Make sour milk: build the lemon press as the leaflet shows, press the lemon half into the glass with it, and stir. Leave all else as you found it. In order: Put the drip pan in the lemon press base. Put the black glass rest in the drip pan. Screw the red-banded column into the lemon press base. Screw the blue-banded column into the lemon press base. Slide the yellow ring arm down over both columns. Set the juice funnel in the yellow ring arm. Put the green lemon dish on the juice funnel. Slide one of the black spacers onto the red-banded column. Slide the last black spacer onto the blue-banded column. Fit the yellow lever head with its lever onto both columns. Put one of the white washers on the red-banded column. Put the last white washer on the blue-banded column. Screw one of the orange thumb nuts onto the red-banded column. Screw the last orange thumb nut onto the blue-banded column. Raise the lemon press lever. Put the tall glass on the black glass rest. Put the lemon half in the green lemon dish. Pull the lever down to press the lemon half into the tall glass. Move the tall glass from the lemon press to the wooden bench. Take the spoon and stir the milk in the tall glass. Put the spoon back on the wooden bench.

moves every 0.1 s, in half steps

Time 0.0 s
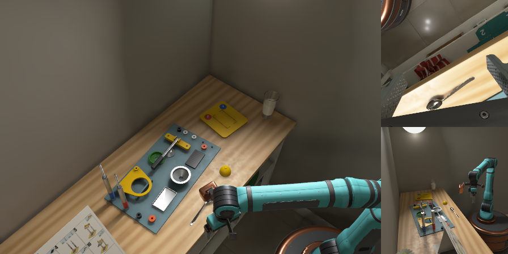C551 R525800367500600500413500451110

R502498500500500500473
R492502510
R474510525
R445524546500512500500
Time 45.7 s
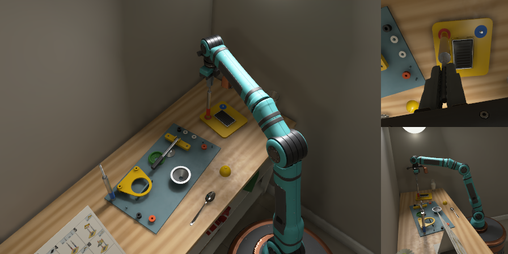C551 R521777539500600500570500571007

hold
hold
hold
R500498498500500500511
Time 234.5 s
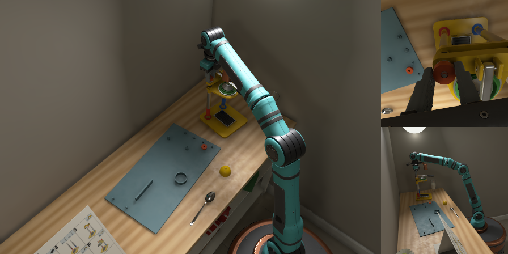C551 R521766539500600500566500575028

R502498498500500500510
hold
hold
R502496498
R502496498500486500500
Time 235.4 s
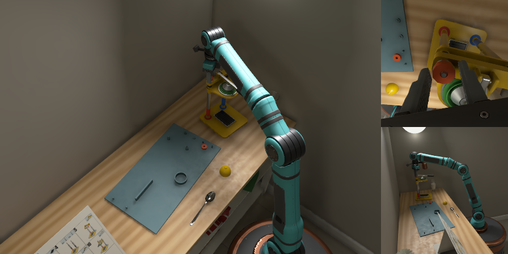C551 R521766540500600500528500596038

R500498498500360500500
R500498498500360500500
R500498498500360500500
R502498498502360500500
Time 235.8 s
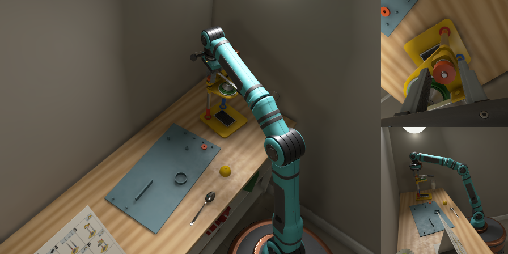C551 R521766540500600499450501586038

R502496498502360500500
R502496498500360502500
R502496498500358500500
R502498498500358500500
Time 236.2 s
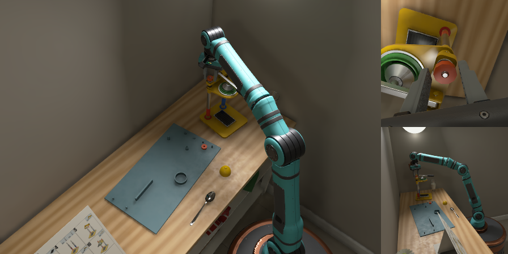C551 R521766540500600500403500523038

R502498498500360500500
R500498498500360502500
R500498498500360502500
R502498498500360502500
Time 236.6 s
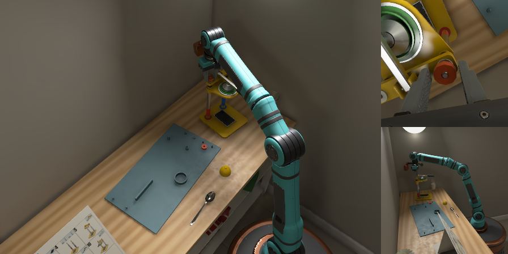C551 R521766540500600500417500444038

R502496498500360500500
R502496498500360500500
R502498498500360500500
R502498498500360500500
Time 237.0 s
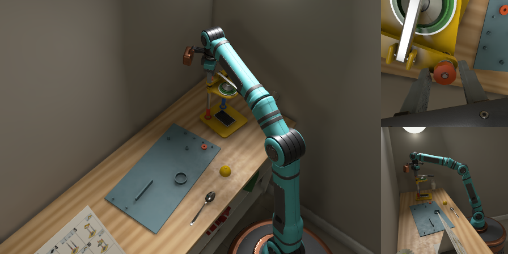C551 R521766539500600500483500401038

R502498498500360500500
R500498498500360500500
R500498498500360500500
R502498498500360500500
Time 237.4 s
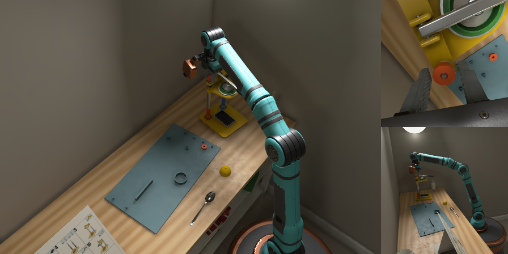C551 R521767539500600500560500420038

R502496498500360500500
R502496500500358500500
R502496500500364498500
R502498498500400498500
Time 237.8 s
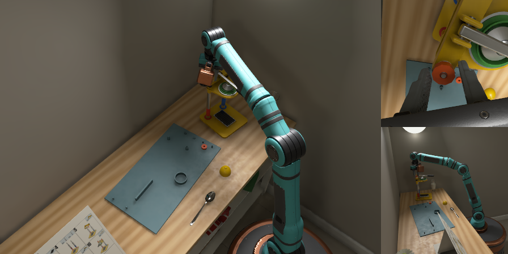C551 R521766540500600500599501489038

R500498498500444498500
hold
R500498498500496500500
R502498498
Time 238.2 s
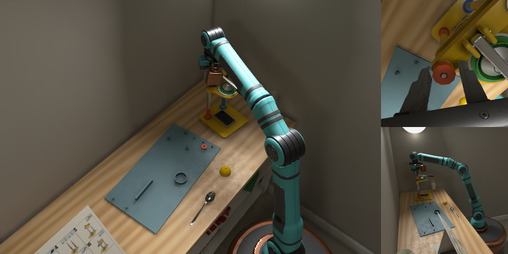C551 R521766540500600500599500514038

hold
R502498498500500500476
hold
hold
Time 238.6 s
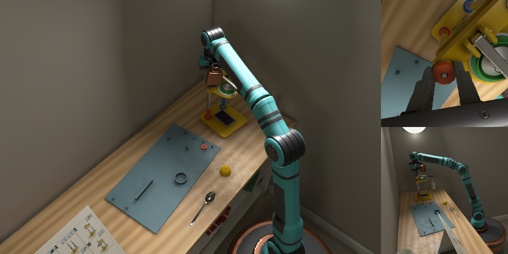C551 R521766539500600500599500514028

hold
R502498498500522500500
R502498498500564500500
R502498498500606500500
R502498498500630500500
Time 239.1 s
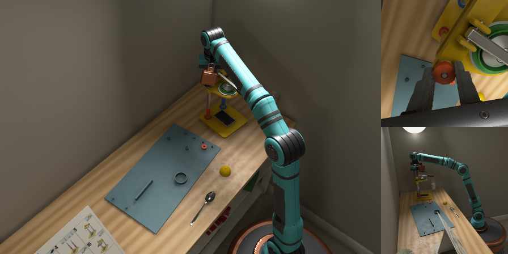C551 R521766539500600500599500485028

R504498497500638500500
R504498497500640500500
R504498497500642500500
R504498497500642500500
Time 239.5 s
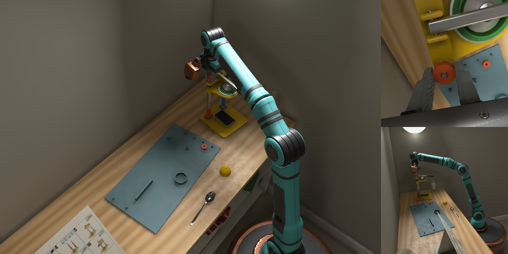C551 R521766539500600500558500419028

R504498497500642500500
R504498497500642500500
R504498497500642500500
R504498497500642500500
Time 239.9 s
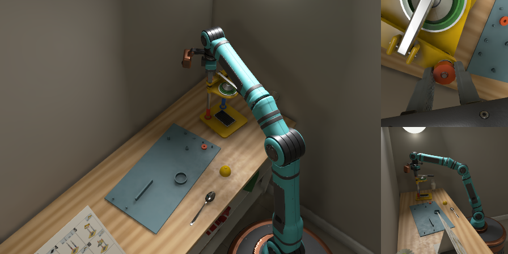C551 R521766539500600500481500402028

R504498497500642500500
R502498498500642500500
R502498498500642500500
R502498498500640500500
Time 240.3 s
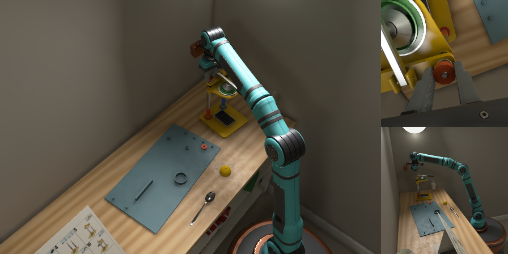C551 R521767539500600500415500447028

R502498498500640500500
R504498497500640500500
R502498498500640500500
R502498498500640500500
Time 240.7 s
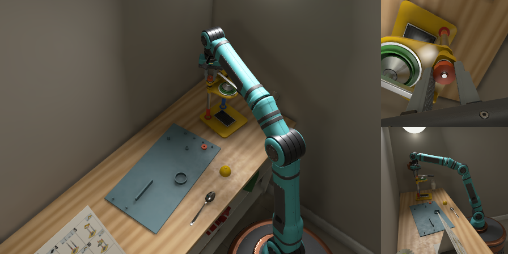C551 R521767539500600500403500526028

R502498498500640500500
R502498498500642500500
R502498498500642500500
R502498498500642500500
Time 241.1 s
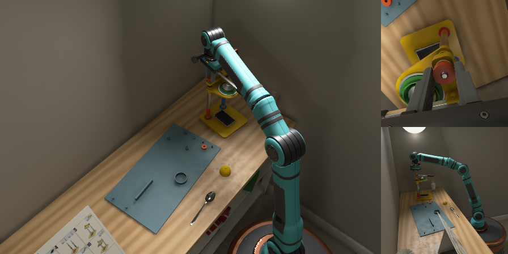C551 R521767539500600500453500588028

R502498498500640500500
R502498498500640500500
R502498498500640500500
R502498498500630500500
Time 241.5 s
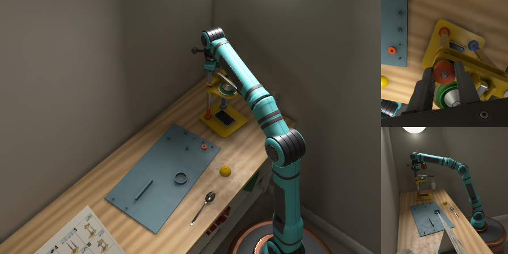C551 R521767539500600500532500595028

R502498498500590500500
R502498498500548500500
hold
hold
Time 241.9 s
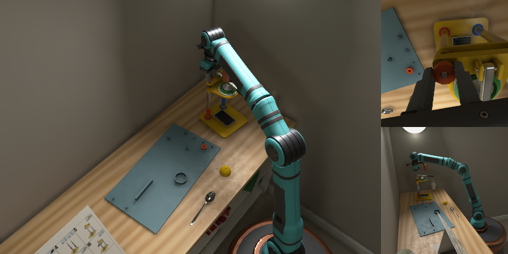C551 R521767539500600500566500575028

hold
R502498498500500500510
hold
hold
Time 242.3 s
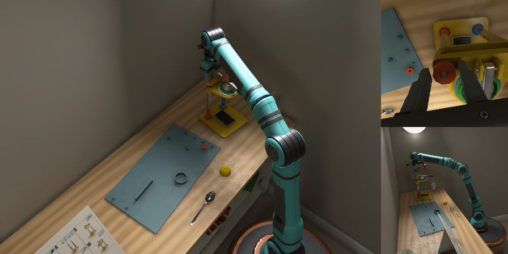C551 R521767539500600500566500575038

R502498500500472500500
R502498500500428500500
R502498498500388500500
R502496498500366500500
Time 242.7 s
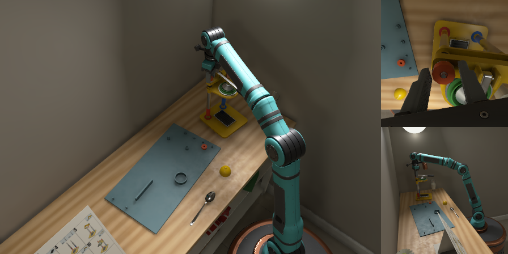C551 R521767540500600500540500592038

R502496498502360500500
R502496498502360500500
R502498498502360500500
R500498498500360500500
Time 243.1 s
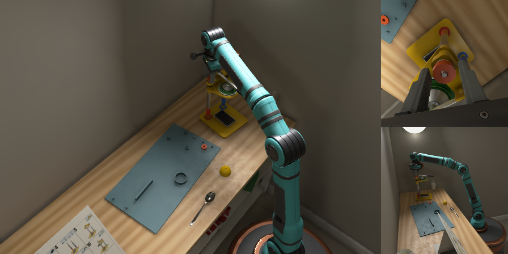C551 R521767539500600500461500592038

R500498498500358500500
R500498498500358500500
R502498498502360500500
R502498498502360500500
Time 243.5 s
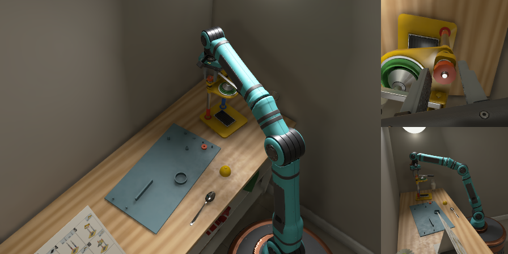C551 R521767539500600499406500534038

R502498498500360502500
R502498498500360500500
R502496498500360500500
R502496498500360500500
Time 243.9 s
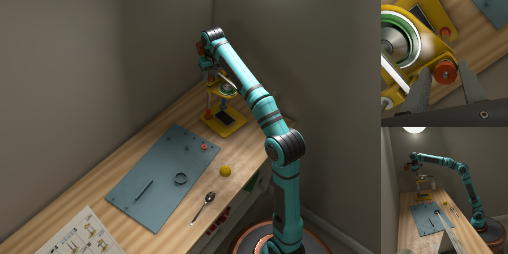C551 R521767539501600500411500455038

R502496498500360502500
R502498498500360502500
R502498498500360500500
R500498498500358500500
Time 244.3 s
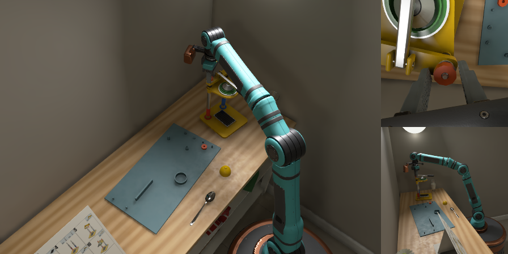C551 R521767539500600500471500404038

R500498498500358500500
R500498498500358500500
R502496498500360500500
R502496498500360500500
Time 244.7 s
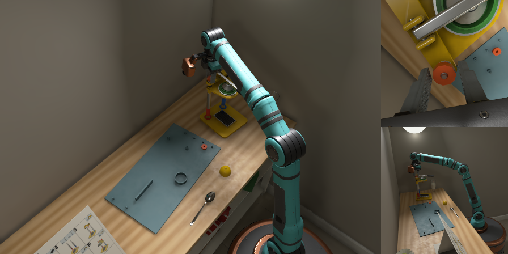C551 R521767539500600500551500414038

R502498498500360500500
R502498498500360498500
R502498498500360498500
R500496498500376498500
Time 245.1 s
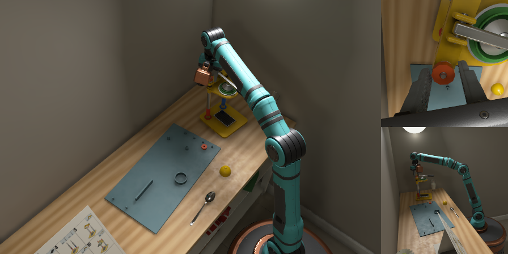C551 R521767539500600500597500478038

R500498500500418500500
hold
R502498498
hold
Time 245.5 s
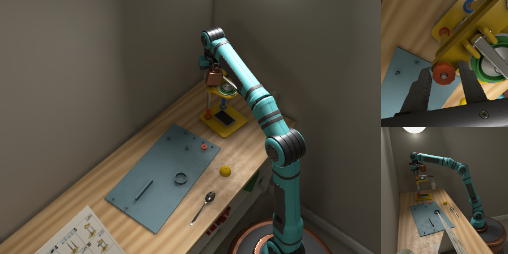C551 R521767540500600500599500514038

hold
hold
R502498498500500500477
hold
hold
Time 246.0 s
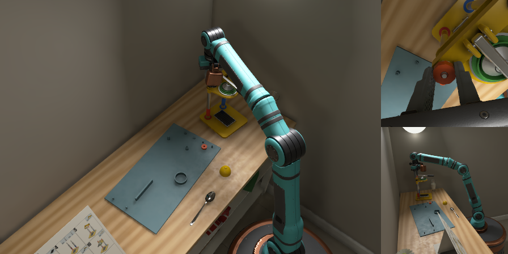C551 R521767539500600500599500513027

hold
R502498498500502500500
R502498498500536500500
R502498498500580500500
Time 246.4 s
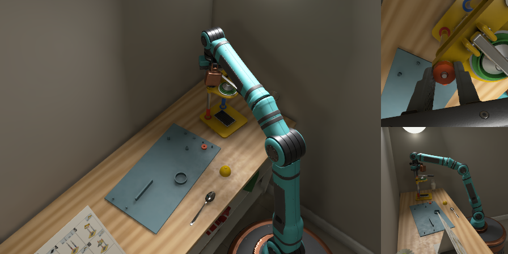C551 R521767539500600500600500504027

R502498498500618500500
R502498498500636500500
R502498498500642500500
R502498498500642500500
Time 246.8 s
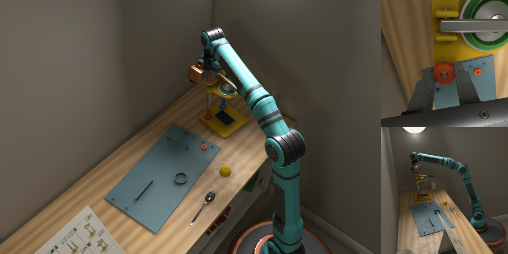C551 R521767539500600500575500434027

R504498497500642500500
R504498497500642500500
R504498497500642500500
R504498497500642500500
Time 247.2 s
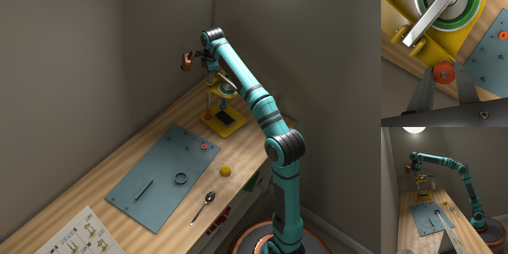C551 R521767539500600500503500400027

R504498497500642500500
R504498497500642500500
R504498497500642500500
R502498498500642500500
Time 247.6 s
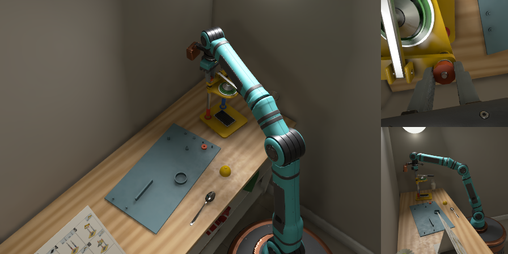C551 R521767539500600500429500429027

R502498498500642500500
R502498498500640500500
R502498498500640500500
R502498498500640500500
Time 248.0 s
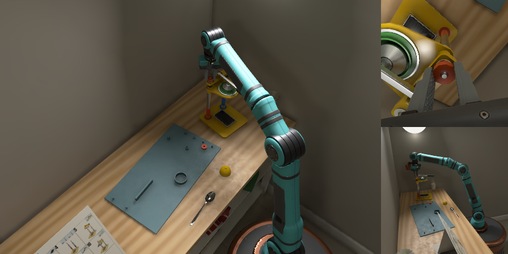C551 R521767540500600500400500503027

R502498498500642500500
R502498498500642500500
R502498498500642500500
R502498498500640500500
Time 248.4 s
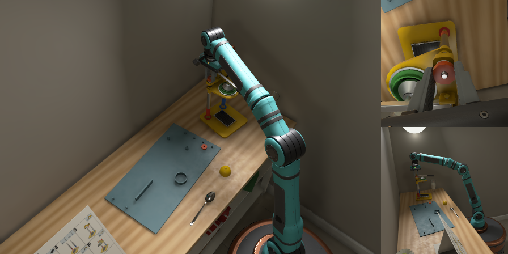C551 R521767539500600500434500575027

R502498498500640500500
R502498498500640500500
R502498498500640500500
R502498498500640500500
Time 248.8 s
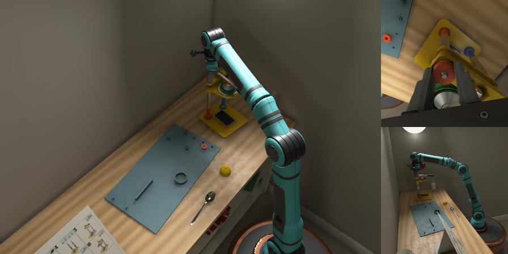C551 R521767539500600500509500600027

R502498498500640500500
R502498498500616500500
R502498498500574500500
hold
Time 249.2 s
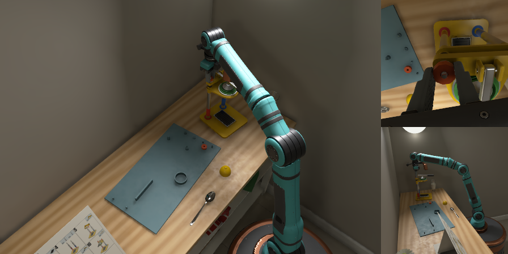C551 R521767539500600500564500577027

hold
hold
hold
hold
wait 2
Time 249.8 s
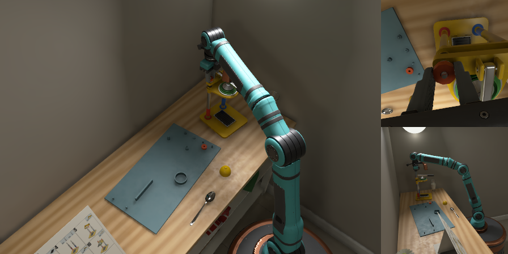C551 R521767539500600500566500575027

R502498498500500500511
hold
hold
hold
R502496500500492500500
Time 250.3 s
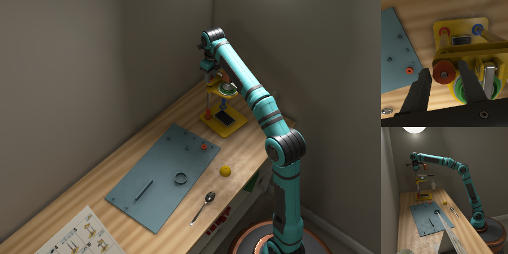C551 R521767539500600500566500575038

R502496500500454500500
R502498498500412500500
R500498498500378500500
R500498498500364500500
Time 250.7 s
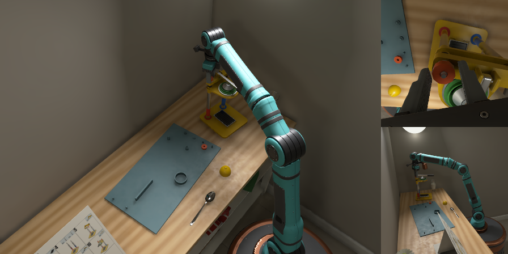C551 R521767539500600500532500595038

R500496498500360500500
R502498498502360500500
R502498498502360500500
R502498498502360500500
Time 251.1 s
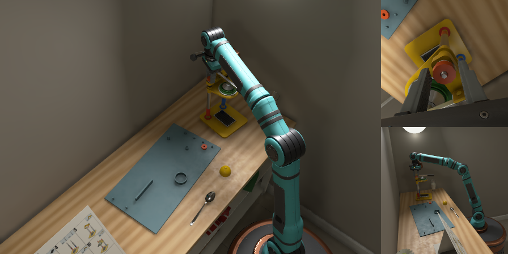C551 R521767539500600500453500588038

R502498498500360500500
R502498498500360500500
R502496498500360500500
R500496498500358500500
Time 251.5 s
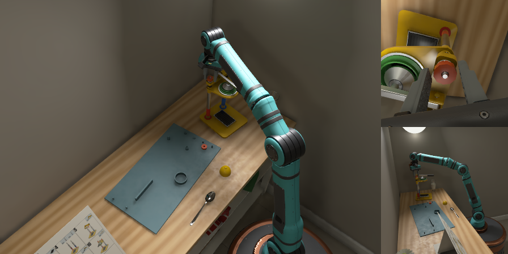C551 R521767539500600499404501527038

R500496498500358502500
R500498498500360502500
R502498498500360502500
R502498498500360500500
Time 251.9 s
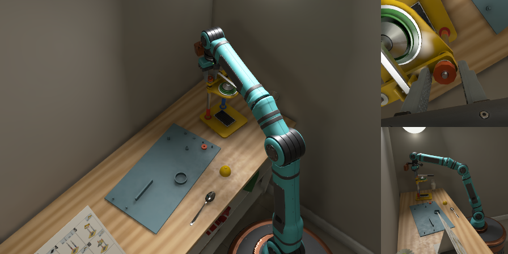C551 R521767539500600500415500448038

R502498498500360500500
R502498498500360500500
R502498498500360502500
R502496498500360502500
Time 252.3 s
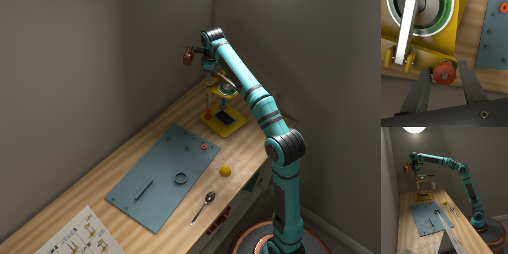C551 R521767539500600500480500402038

R502496498500360500500
R502498498500360500500
R500498498500360500500
R500498498500360500500
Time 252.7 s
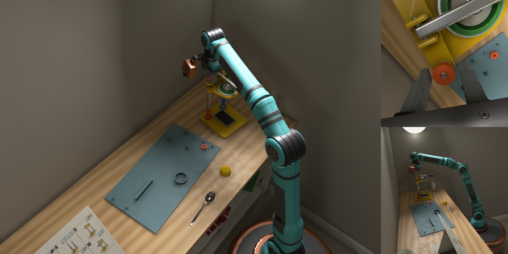C551 R521767539500600500557500418038

R500496498500360500500
R502498498500360498500
R502498498500360498500
R502498500500392498500
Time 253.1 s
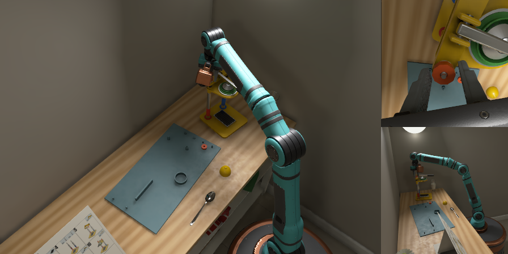C551 R521767539500600500599500485038

R502498498500436500500
hold
R502498498500494500500
hold
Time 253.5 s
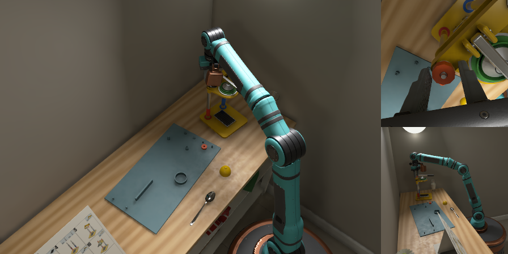C551 R521767539500600500599500513038

hold
R500496498500500500477
hold
hold
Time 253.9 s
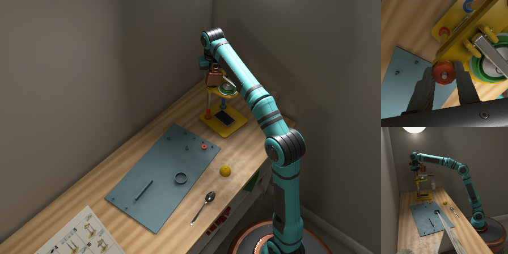C551 R521767539500600500599500514027

hold
R502496498500514500500
R502496498500554500500
R502496498500598500500
